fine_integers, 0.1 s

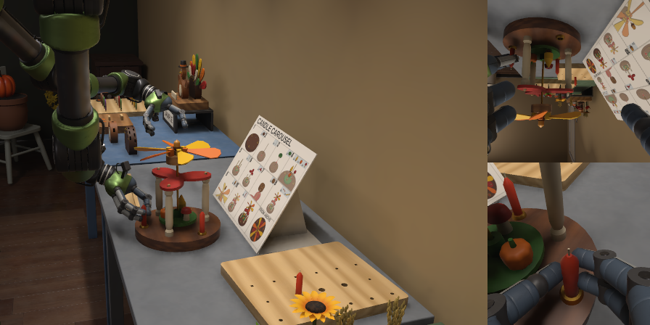R 389 -35 71, -2 -89 -45, -100 0 5, 7, tips 0 -12 145, 12 11 146, -12 13 146. L 661 167 221, -33 -79 -51, 90 -43 9, 90, tips 0 54 145, 12 -53 146, -12 -53 146. Base. Camera -493 -1123 685, 73 61 -32, 65 -76 3
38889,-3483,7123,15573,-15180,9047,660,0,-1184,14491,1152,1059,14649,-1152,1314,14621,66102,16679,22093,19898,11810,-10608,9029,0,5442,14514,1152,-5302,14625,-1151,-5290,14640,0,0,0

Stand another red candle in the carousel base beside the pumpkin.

38884,-3497,7081,15576,-15187,9053,787,0,-1362,14510,1152,1211,14655,-1152,1462,14621,66101,16702,22114,19909,11816,-10600,9034,0,5504,14508,1152,-5306,14605,-1152,-5280,14619,5,0,-3
